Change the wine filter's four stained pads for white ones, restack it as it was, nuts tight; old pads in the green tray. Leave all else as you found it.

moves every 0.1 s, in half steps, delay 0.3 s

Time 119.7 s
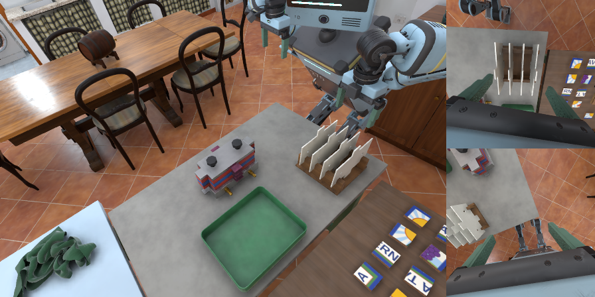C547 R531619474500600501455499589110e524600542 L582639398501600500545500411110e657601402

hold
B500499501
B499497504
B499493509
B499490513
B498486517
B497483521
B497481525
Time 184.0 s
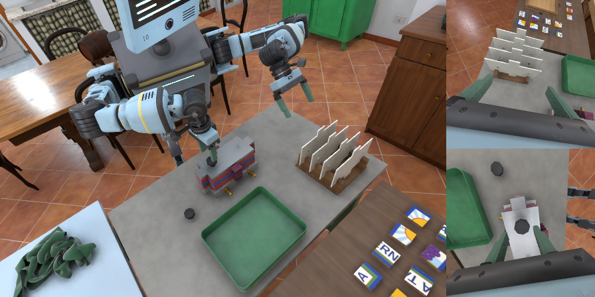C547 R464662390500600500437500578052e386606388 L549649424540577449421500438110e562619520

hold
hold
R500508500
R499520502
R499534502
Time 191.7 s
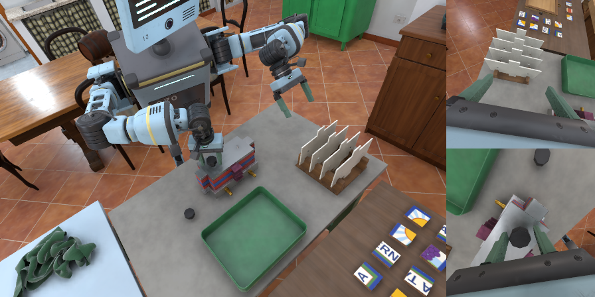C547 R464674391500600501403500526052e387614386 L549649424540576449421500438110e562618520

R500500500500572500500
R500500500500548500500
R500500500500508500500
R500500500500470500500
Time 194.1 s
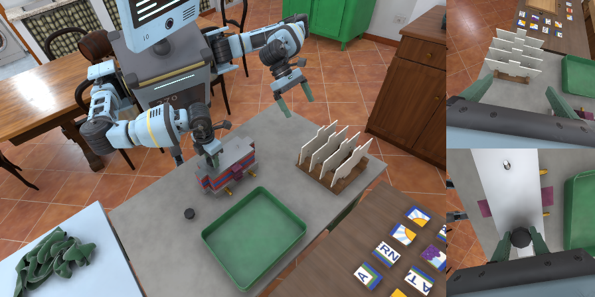C547 R465674391500600501579501439038e387621386 L549649424540577449421500438110e562619520

R497500493497392498500
R497500493497390498500
R497500493498390499500
R499500494499392497500e494500499
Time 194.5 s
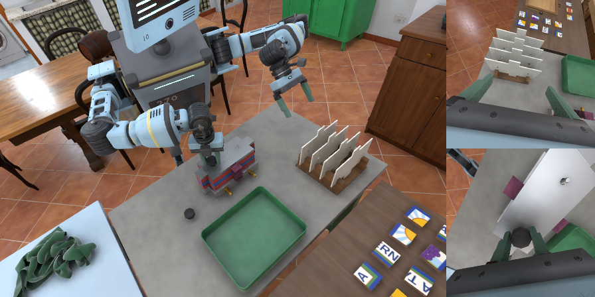C547 R464674391499600501599500517038e387622386 L549649424540576449421500438110e562618520

R499500494499398497500
R499500494499410497500
R500500496499428497500
R500500496501448498500
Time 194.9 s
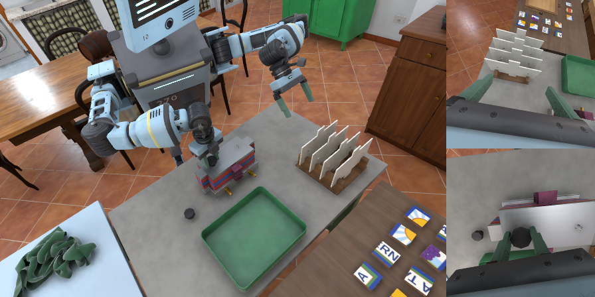C547 R464674391499600500556500583038e387623386 L549649424540576449421500438110e562618520

R500500496501472498500
hold
hold
R500500500500500500500
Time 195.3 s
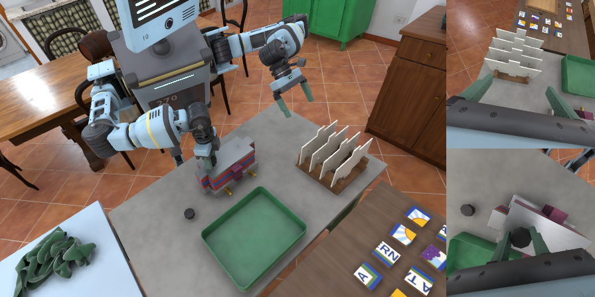C547 R464674391500600500518500598038e387624385 L549649424540576449421500438110e562618520

hold
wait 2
R501500498500522500514
R502500497501544498500
R501500498501564498500
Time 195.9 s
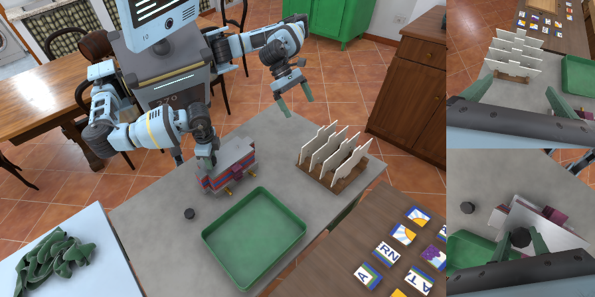C547 R464674391500600500518500598038e387624385 L549649424540577449421500438110e562618520

R498500499500582500500e500494500
R500500500500598500500
R500500500500606500500
R500500500502608501500e502492501
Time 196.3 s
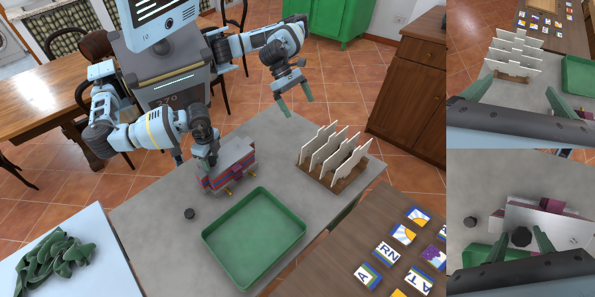C547 R464674391500600500560500580052e387624385 L549649424540577449421500438110e562618520

R500500500502610501500
R500498500500610500500
R500500500500610500500
R500500500500610500500e497492501
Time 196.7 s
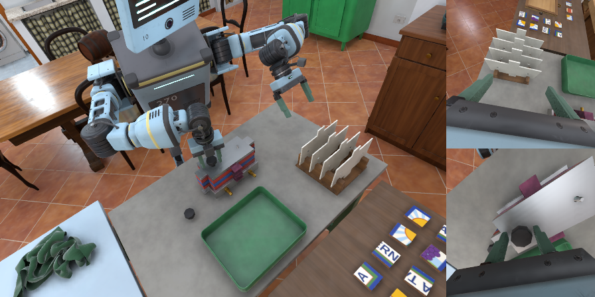C547 R464674391500600500599500512052e387622385 L549649424540576449421500438110e562618520

R500500500500610500500
R500500500500608500500
R500502500503608499500e500494500
R500500500501610498500
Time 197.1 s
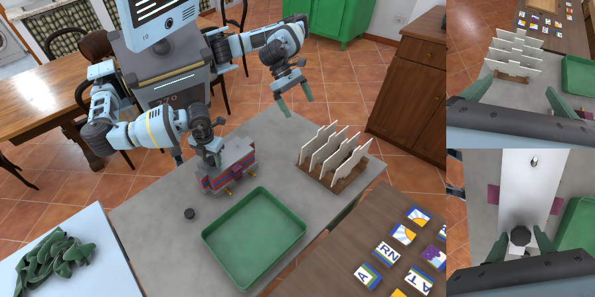C547 R464674391500600500575500434052e387622386 L549649424540576449421500438110e561618520

R500498500500610500500
R500500500502610501500
R500500500502610501500e502494501
R500500500500608500500
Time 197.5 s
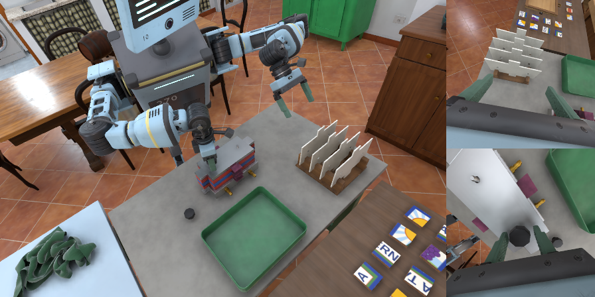C547 R464674391500600500503500400052e386621385 L549649424540577449421500438110e562618520

R500500500500608500500e499486502
R500500500501610498500
R500498500501610498500
R499502502502610501500
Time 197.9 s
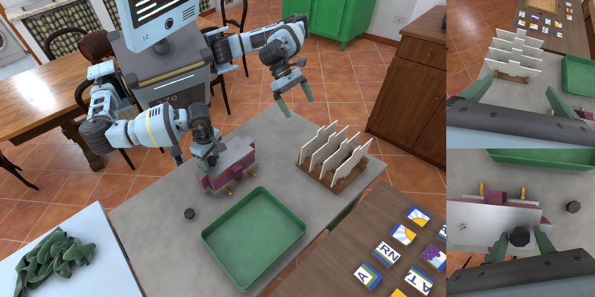C547 R464674391500600500429500430052e387619386 L549649424540577449421500438110e562618520

R500500500502608501500e503488502
R500500500500608500500
R500498500500608500500
R500500500500602500500e499490502
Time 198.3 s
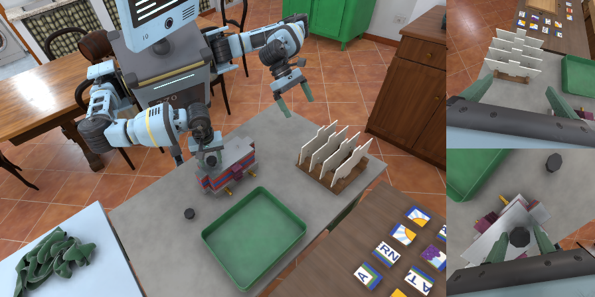C547 R464674391500600501400500505052e387618386 L549649424540577449421500438110e562618520

R500500500500590500476
R500500500500572500500
R500502500500550500500
R500500500500508500500
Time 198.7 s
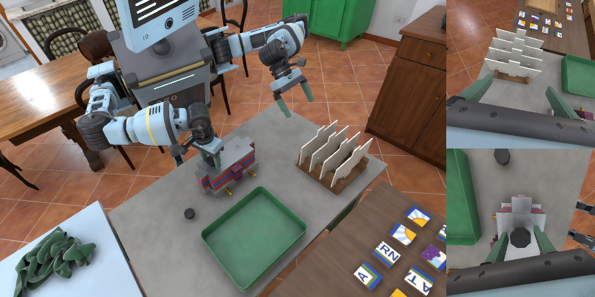C547 R464674391500600500431500573050e387615386 L549649424540576449421500438110e561618520

R500500500500468500500
R500500500500438500500e500500500
R500500500500418500500
R500500500500402500500
